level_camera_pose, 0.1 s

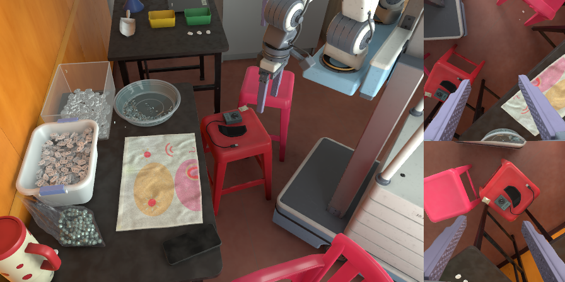R 215 597 1172, 0 100 0, -60 0 -80, 80. L 147 575 678, -2 100 1, -56 -1 -83, 69. Camera 844, 0 74 68, 100 0 0
R554649543500600500440500420080 L537644419498600501444499417069

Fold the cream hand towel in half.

L524652423492600502453498412061
